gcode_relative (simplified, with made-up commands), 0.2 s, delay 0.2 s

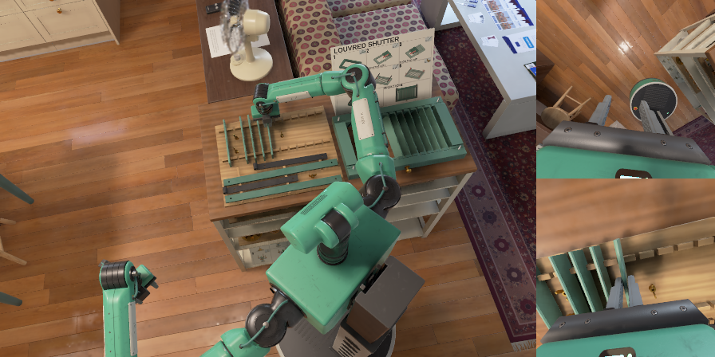R 672 -365 57, 6 -5 -100, -65 -76 0, 10. L 424 420 269, 0 0 -100, -1 -100 0, 52. Base. Camera -121 289 1504, 38 -28 -88, -73 -67 -10

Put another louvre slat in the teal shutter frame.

T1 G91 G1 X0.1 Y0.0 Z5.1 A0.0 B0.0 C0.0 S0.0
